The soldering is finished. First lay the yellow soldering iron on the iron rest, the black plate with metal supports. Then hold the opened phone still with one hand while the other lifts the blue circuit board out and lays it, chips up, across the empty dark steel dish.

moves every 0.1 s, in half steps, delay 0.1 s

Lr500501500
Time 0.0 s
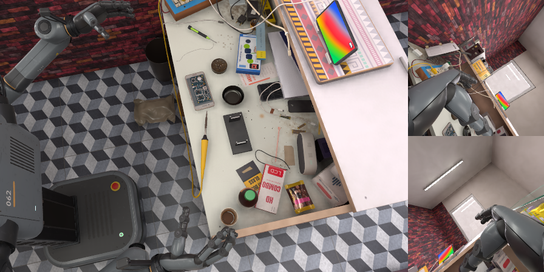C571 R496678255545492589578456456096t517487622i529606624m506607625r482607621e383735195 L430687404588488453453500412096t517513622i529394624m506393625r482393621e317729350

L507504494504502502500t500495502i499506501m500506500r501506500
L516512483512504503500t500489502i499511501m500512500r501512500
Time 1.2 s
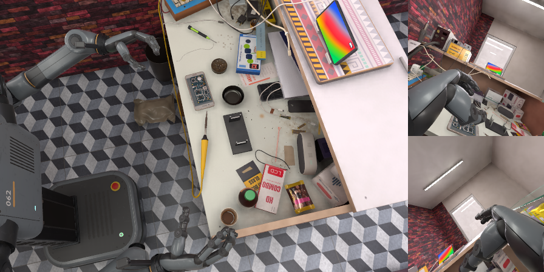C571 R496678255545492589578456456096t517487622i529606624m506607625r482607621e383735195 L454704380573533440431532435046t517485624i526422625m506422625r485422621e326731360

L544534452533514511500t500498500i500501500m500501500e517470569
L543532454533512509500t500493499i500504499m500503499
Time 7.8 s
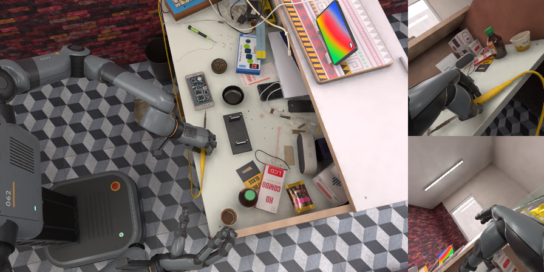C571 R496678255545492589578456456096t517487622i529606624m506607625r482607621e383735195 L495752322521597491403521507012t517468623i525441624m506438625r486437621e392714385

hold
Lt503475490i499514494m500509496
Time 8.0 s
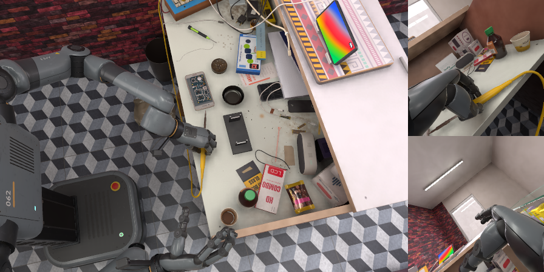C571 R496678255545492589578456456096t517487622i529606624m506607625r482607621e383735195 L495752322521597491403521507012t517468623i525441624m506438625r486438621e392714385

L501500503
L501488503t504474490i499515494m500510496r500503499
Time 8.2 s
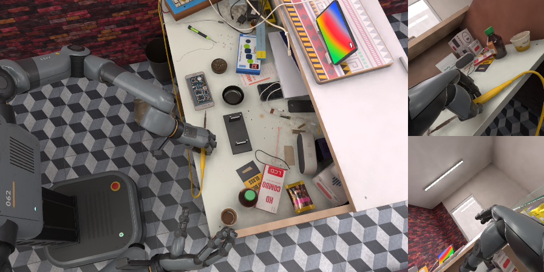C571 R496678255545492589578456456096t517487622i529606624m506607625r482607621e383735195 L495752322521597491403521507012t517468623i525441624m506438625r486438620e392714385

L504472502t504473489i499516494
L510458502502498496500
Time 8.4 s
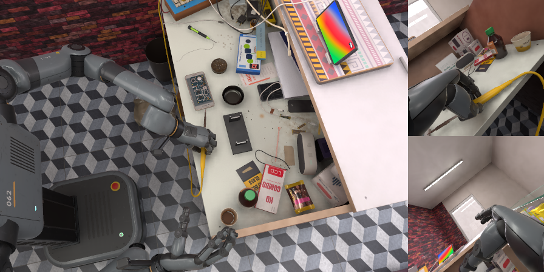C571 R497678255545492589578456456096t517487622i529606624m506607625r482607621e383735195 L495750323520598491402521507012t517468623i525441624m506439624r486438620e392713386

L523452506503494493500
L538458513505490489500
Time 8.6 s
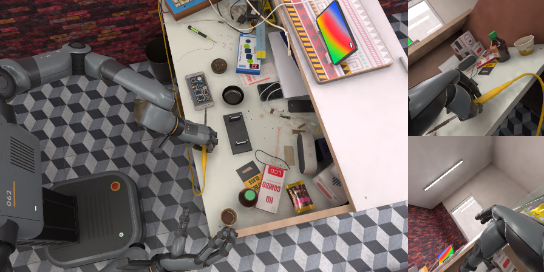C571 R496678255545492589578456456096t517487622i529606624m506607625r482607621e383735195 L497745323522597493403523506011t517468623i525441624m506439624r486438620e393712386

L555466519509486484500e524500482
L567474522511482481500
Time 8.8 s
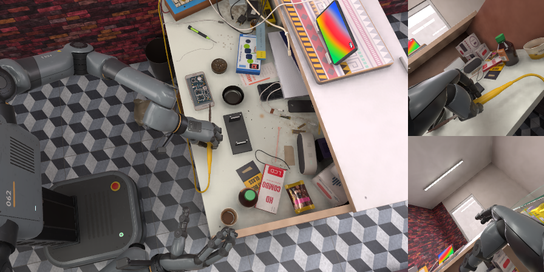C571 R496678255545492589578456456096t517487622i529606624m506607625r482607621e383735195 L502741325527596496404527503011t516468623i525442624m506439625r486438620e396711386

L571482524509482480500
L566492519508486482500e549448503
